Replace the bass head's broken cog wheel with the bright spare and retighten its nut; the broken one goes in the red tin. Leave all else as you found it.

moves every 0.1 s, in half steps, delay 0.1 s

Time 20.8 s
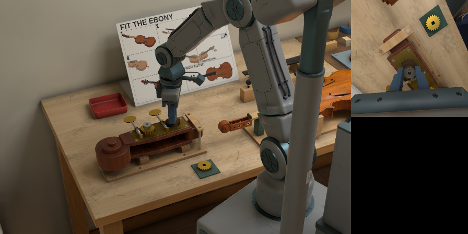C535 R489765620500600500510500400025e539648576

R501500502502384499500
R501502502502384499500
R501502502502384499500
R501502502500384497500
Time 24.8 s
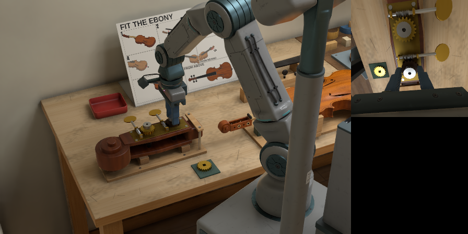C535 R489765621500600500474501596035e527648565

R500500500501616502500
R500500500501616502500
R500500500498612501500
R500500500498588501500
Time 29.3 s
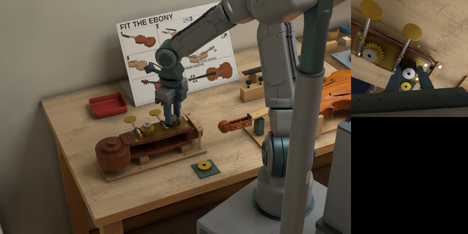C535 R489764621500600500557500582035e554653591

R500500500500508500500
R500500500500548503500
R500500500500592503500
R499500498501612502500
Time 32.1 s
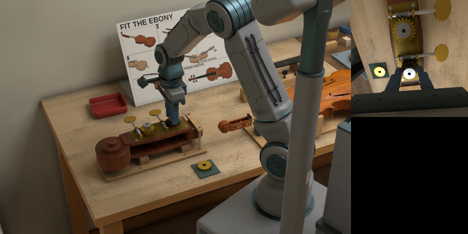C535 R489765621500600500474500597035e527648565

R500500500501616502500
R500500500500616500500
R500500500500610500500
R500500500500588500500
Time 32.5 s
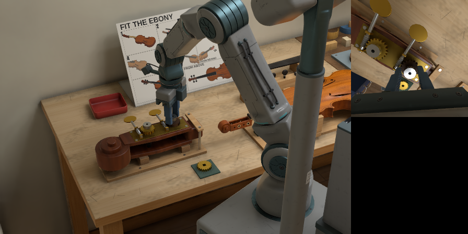C535 R489765621500600500556500583035e522649561

R500500500500562500465e476508481
R500500500501534502500
hold
hold
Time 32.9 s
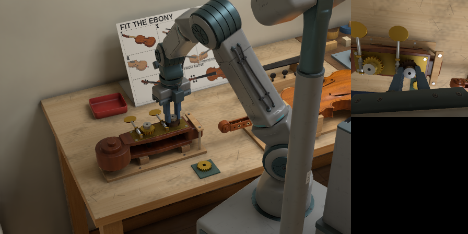C535 R489765621500600500584500554025e518651557

hold
hold
R499500498499452498500
R499500498499404498500
R499500498499384498500
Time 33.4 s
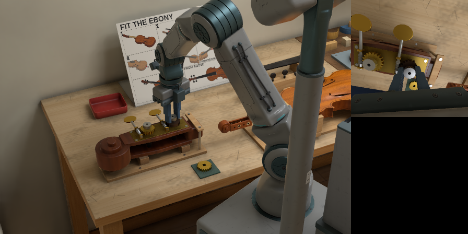C535 R489764621500600500561500579025e520650559

R499500498500384497500
R500500497500384497500
R500500497500384500500
R500500497500386500500
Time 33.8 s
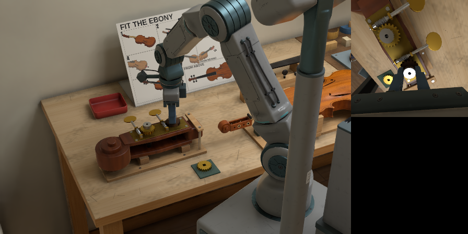C535 R489764621500600500480500598025e525648563

R500500497500386497500
R500498497500384497500
R502498499499384498500
R502498499499384498500
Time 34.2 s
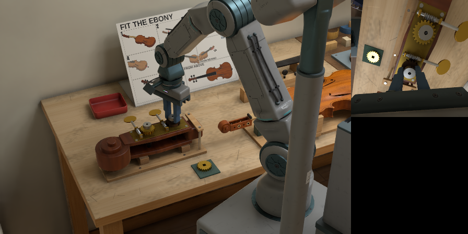C535 R489764621500600501413500549025e529648566

R502498499500386497500
R502498499500386497500
R502498499500386497500
R502498499500384497500
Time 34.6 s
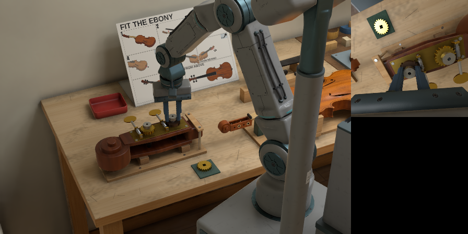C535 R489764620499600501403500477025e532647569

R500498500499384496500
R500498500499386496500
R500498500500386497500
R500498500502386499500
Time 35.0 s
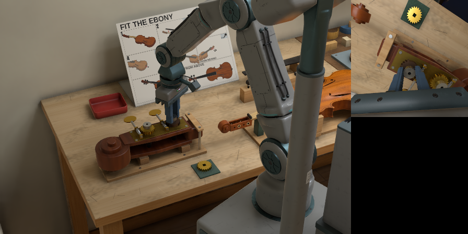C535 R489764620499600500453500412025e536647572

R501498502502386499500
R501498502502386499500
R501498502502384499500
R501498502502384499500
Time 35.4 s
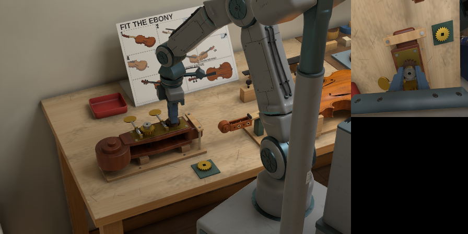C535 R489764621499600499546500411025e541648577

R500498500502386499500
R500498500502386499500
R500498500500386497500
R500500500500386497500
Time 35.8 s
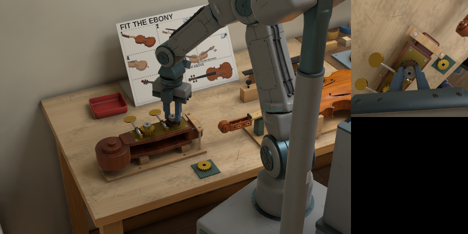C535 R489764621499600499594500466025e544649580

R500500500500388497500
R500500500499396498500
R500498500500410500500
R500494500500446500500
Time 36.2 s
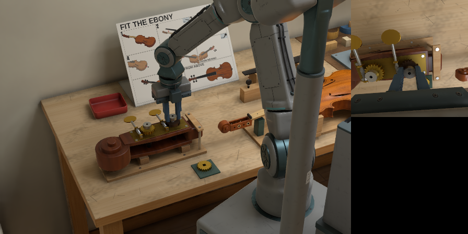C535 R489764621500600500587500550025e549650585

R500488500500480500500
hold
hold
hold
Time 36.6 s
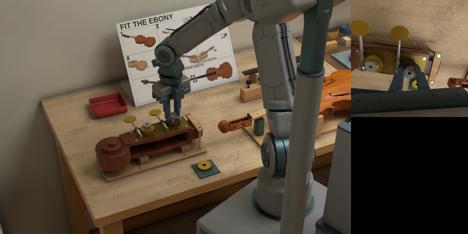C535 R489762621500600500582500558025e550650585

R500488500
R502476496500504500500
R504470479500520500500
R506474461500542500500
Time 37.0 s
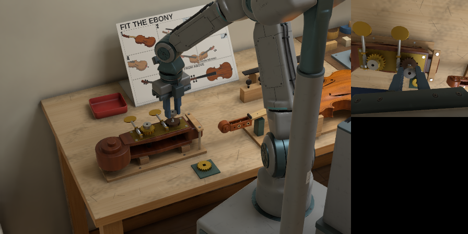C535 R489759620500600500584500555026e550649583

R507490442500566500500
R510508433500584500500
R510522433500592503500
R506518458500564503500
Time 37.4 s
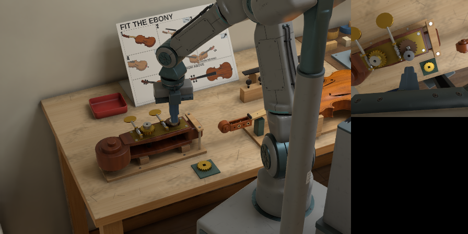C535 R491758607500600500600500506000e549644572

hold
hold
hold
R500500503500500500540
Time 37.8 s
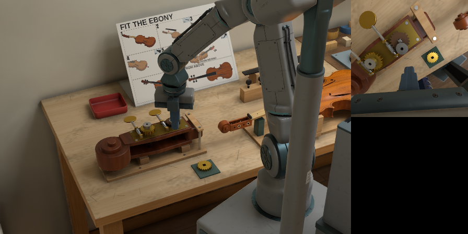C535 R492760604499600500599501486000e549643569

R499498516500498500500
R498496531500494500500
R496494541502490499500
R494494545502488499500
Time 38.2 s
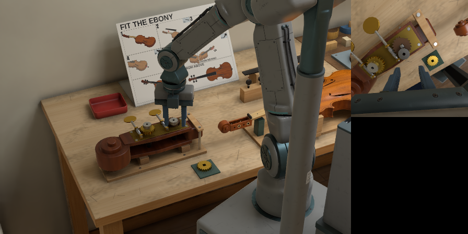C535 R491759610499600500600501490040e548644572

R494494539499490498500
R497494532500494500500
R499498518500496500500
hold
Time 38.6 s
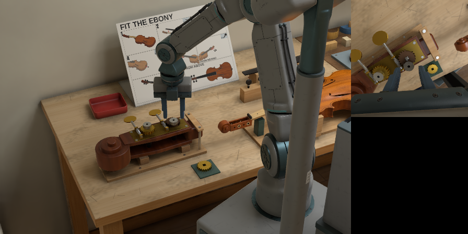C535 R490758616500600500600500495040e548646576

hold
hold
R499512498
R497526500
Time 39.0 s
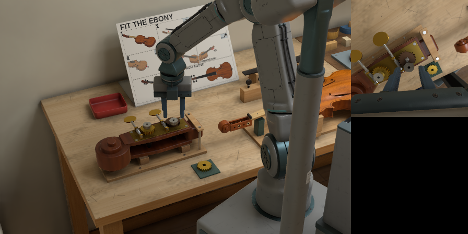C535 R490759616500600500600500496040e548646577

R497530500502500499500
R500524500
R500516497
R500510500
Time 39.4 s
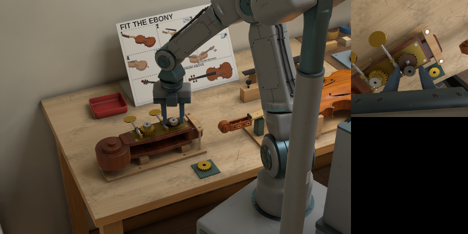C535 R490765616500600500600500496040e546648580

hold
hold
R500500500500500500460
hold
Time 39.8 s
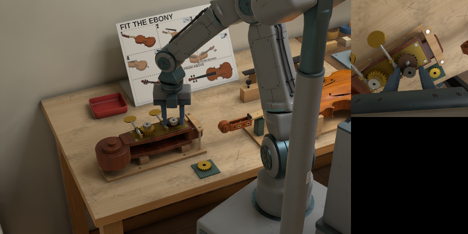C535 R490765616500600500600500496040e546648580

hold
hold
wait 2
R500488500
R500478497500504500500
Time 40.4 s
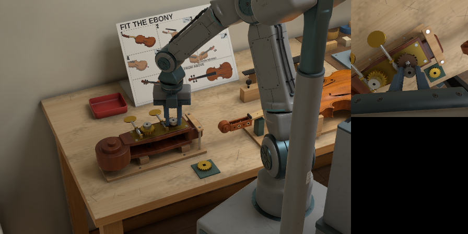C535 R490765616501600500600499496025e546648580

R504474485501518502500
R504482469500536503500
R507510450498564501500
R509542436498590501500
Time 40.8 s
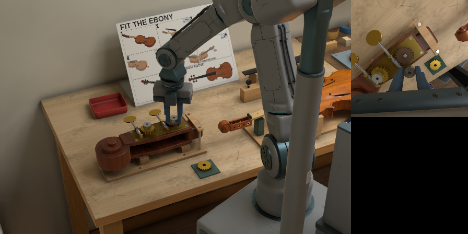C535 R491762610500600500595500469025e546645573

R510562433500602500500
R509568436501600502500
R509576438500582503500
R508580441498560501500
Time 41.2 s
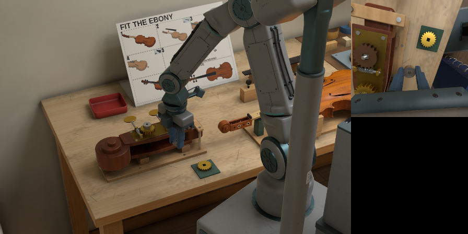C535 R493777596500600501553501415025e538646571

R508578451498532501500
R505570464500512500500
R503554480500502500500
R501536494
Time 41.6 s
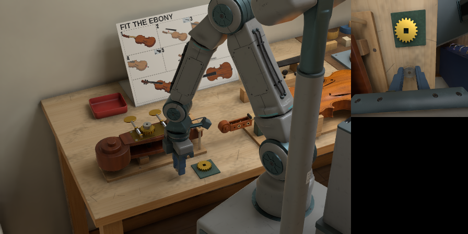C535 R494790588500600500539500408025e529650573

R502520499
R500512500
hold
R500506500500500500515
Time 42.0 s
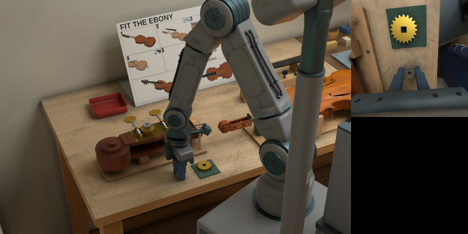C535 R494794588500600500540500408025e524653575

hold
hold
hold
hold
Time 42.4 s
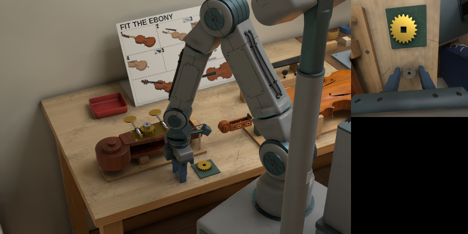C535 R494794588500600500539500408040e524653575

hold
R500486500
R500464500500500500520
R501440502
R501422504
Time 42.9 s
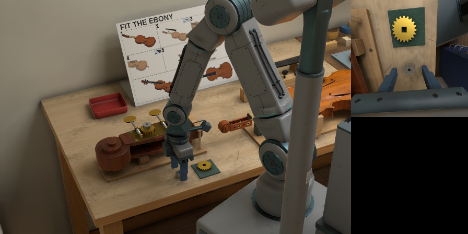C535 R494787588500600500540500408060e530649572

R498408511
R499400518
R497402530
R494408542
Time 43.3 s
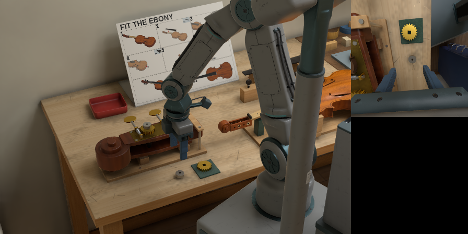C535 R494767592499600500540500408060e544642562

R490422560
R489440578
R487470592
R485500596
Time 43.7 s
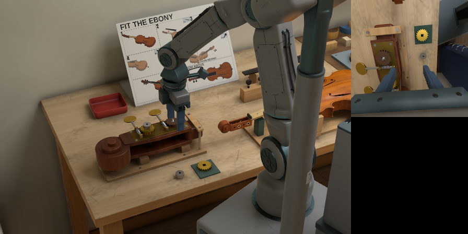C535 R492754605499600500540500408060e547641561

R488528581
R492546559502500499500
R496548531
R497542510
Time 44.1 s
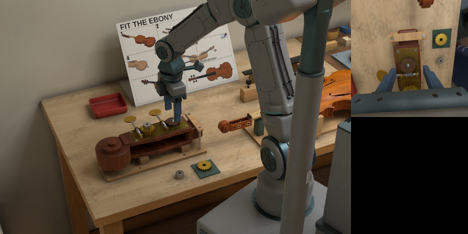C535 R489761620500600500540500408060e542646574

R500532500
R500524500
R500516500
R500510500
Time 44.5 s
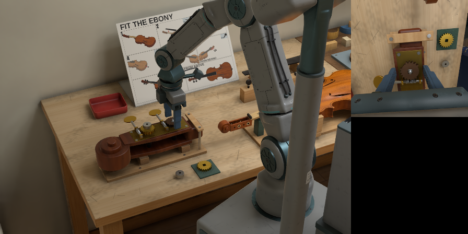C535 R489767621500600500540500408060e540649578

hold
hold
hold
R502500499500500500460
R500500500500500500460
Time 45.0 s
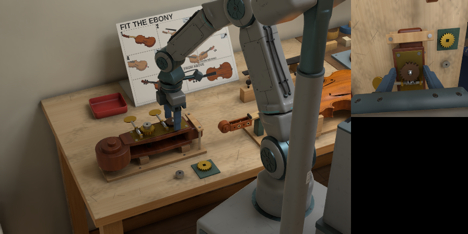C535 R489768621500600500540500408060e539649579

R500500500500500500460
R498500501500500500490
R498500501500500500490
R498500501501500502490
hold
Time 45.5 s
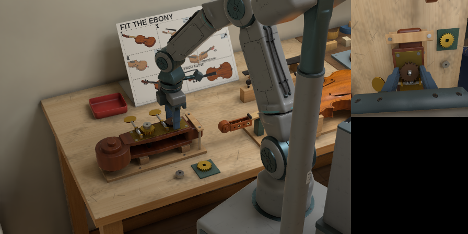C535 R489768621500600500540500408044e539649579

hold
hold
R498500501500500500500
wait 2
R500492500
R500482500
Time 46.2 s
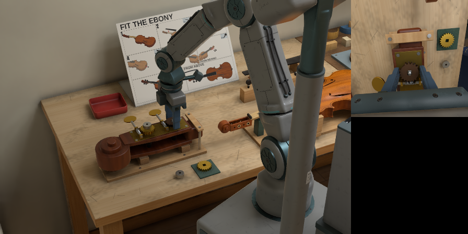C535 R489768621500600500540500408044e539649579

R501470502
R498462504
R485454514
R468450531501500502500
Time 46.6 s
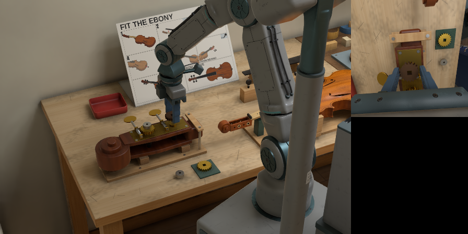C535 R489761621500600500540500408044e541648576

R447464552505500504500
R430482570508500507500
R424498579509500508500
R424504579510500510500
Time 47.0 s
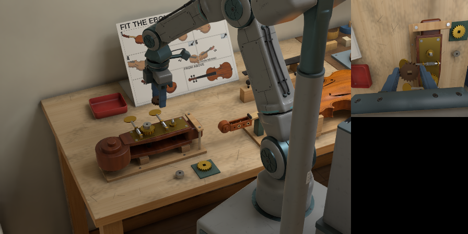C535 R475755636496600505539506408044e536653583

R423510578510500510500
R423516578509500508500
R424522579509500508500
R426526578512500509500
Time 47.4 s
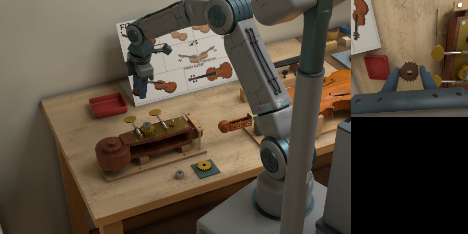C535 R459758653490599511539514409044e526664594

R426530575512500509500
R425532574510500510500
R428538574510500510500
R431542572509500508500
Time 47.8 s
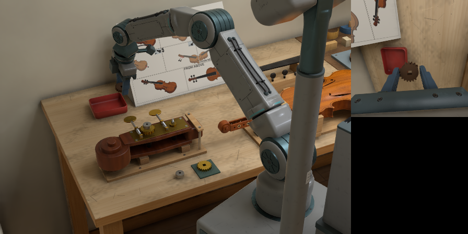C535 R445764667484597517538522410044e518676601

R433552568509500508500
R440558560509500508500
R458556541
R477546522
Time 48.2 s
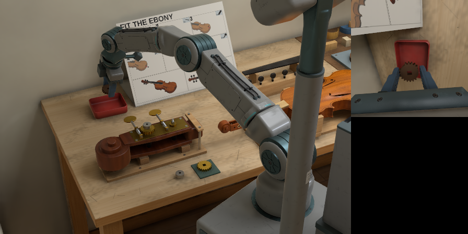C535 R432776681480595522536528411044e507698608

R490526510
hold
hold
hold
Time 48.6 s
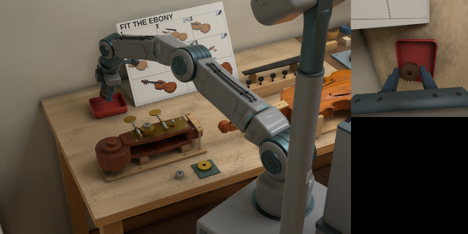C535 R430781683479595522536529411044e504707609

R500514500
R500528500
R500534500500498500500
R500532500
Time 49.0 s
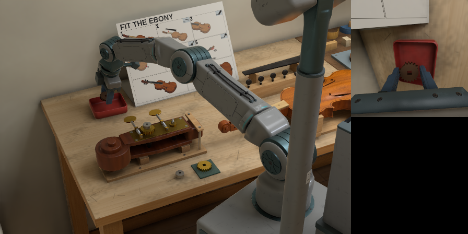C535 R430784683479595522536529411044e504708610

R502528499
R500524500
R500516500
R500510500
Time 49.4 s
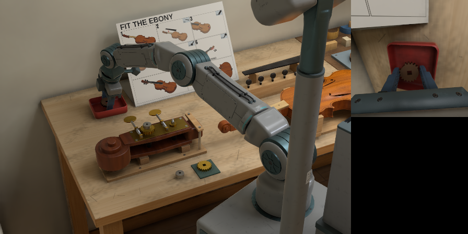C535 R430790683479595522537529412044e504711610

hold
R500500500502500499510
R500500500502500499508
hold
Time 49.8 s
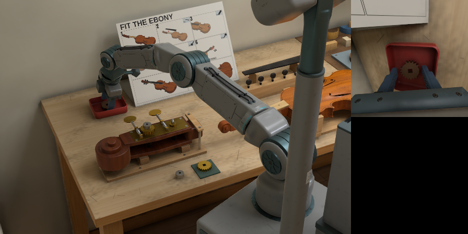C535 R430791683479595523537529412054e503712610

hold
hold
hold
R500470500
R503440498500500500507
